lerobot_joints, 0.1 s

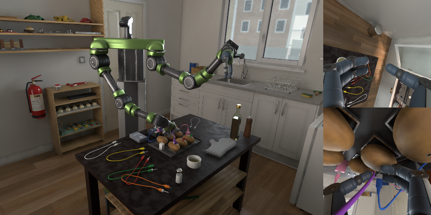R joints -55 35 50 60 -69 142, 281 355 824, -63 11 -77, 0 -99 -14, 17, tips 0 -19 130, 12 15 129, -12 17 131. L joints 46 71 70 65 -86 133, 695 610 1355, 62 -11 -78, 68 -43 60, 34, tips 0 26 129, 12 -25 130, -12 -25 130. Torso joints 593. Base. Camera 1802 280 1549, -95 0 -32, -1 100 2
{"right_j1.pos": -54.6, "right_j2.pos": 35.4, "right_j3.pos": 49.9, "right_j4.pos": 60.0, "right_j5.pos": -69.4, "right_j6.pos": 142.4, "right_grip.pos": 14, "right_thumb_x.pos": 0.0, "right_thumb_y.pos": -18.8, "right_thumb_z.pos": 129.9, "right_index_x.pos": 11.5, "right_index_y.pos": 14.5, "right_index_z.pos": 129.0, "right_middle_x.pos": -11.5, "right_middle_y.pos": 16.8, "right_middle_z.pos": 130.5, "left_j1.pos": 46.0, "left_j2.pos": 70.9, "left_j3.pos": 69.9, "left_j4.pos": 65.0, "left_j5.pos": -85.9, "left_j6.pos": 132.5, "left_grip.pos": 27, "left_thumb_x.pos": 0.0, "left_thumb_y.pos": 26.2, "left_thumb_z.pos": 129.2, "left_index_x.pos": 11.5, "left_index_y.pos": -24.7, "left_index_z.pos": 130.3, "left_middle_x.pos": -11.5, "left_middle_y.pos": -25.4, "left_middle_z.pos": 130.3, "t1.pos": 593.4, "forward.pos": 0.0, "left.pos": 0.0, "turn_left.pos": 0.0}

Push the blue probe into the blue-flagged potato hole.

{"right_j1.pos": -54.7, "right_j2.pos": 35.0, "right_j3.pos": 51.3, "right_j4.pos": 59.7, "right_j5.pos": -69.9, "right_j6.pos": 143.4, "right_grip.pos": 15, "right_thumb_x.pos": 0.0, "right_thumb_y.pos": -16.8, "right_thumb_z.pos": 129.9, "right_index_x.pos": 11.5, "right_index_y.pos": 19.9, "right_index_z.pos": 131.4, "right_middle_x.pos": -11.5, "right_middle_y.pos": 16.5, "right_middle_z.pos": 130.3, "left_j1.pos": 46.0, "left_j2.pos": 70.9, "left_j3.pos": 69.9, "left_j4.pos": 65.1, "left_j5.pos": -85.9, "left_j6.pos": 132.5, "left_grip.pos": 27, "left_thumb_x.pos": 0.0, "left_thumb_y.pos": 26.5, "left_thumb_z.pos": 129.3, "left_index_x.pos": 11.5, "left_index_y.pos": -25.1, "left_index_z.pos": 130.3, "left_middle_x.pos": -11.5, "left_middle_y.pos": -25.3, "left_middle_z.pos": 130.4, "t1.pos": 593.3, "forward.pos": 0.0, "left.pos": 0.1, "turn_left.pos": 0.0}
